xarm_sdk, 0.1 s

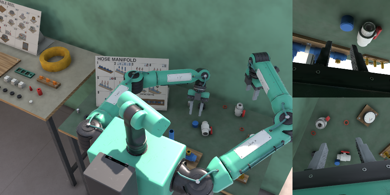R 700 -267 257, 1 0 -100, -73 -68 -1, 60. L 596 -23 89, -60 -12 -79, 22 -98 -1, 39. Base. Camera -550 -434 1443, 59 37 -71, 49 -87 -5
right.set_servo_cartesian([700.5, -267.4, 257.3, -179.7, -0.5, -47.2])
right.set_gripper_position(460)
left.set_servo_cartesian([595.6, -23.1, 88.8, -178.9, 38.1, 13.4])
left.set_gripper_position(302)
base.move(0.0, 0.0, 0.0)

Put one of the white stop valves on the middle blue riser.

right.set_servo_cartesian([700.6, -267.8, 257.1, -179.7, -0.4, -47.2])
left.set_servo_cartesian([622.5, -52.2, 71.1, -179.1, 42.4, 20.3])
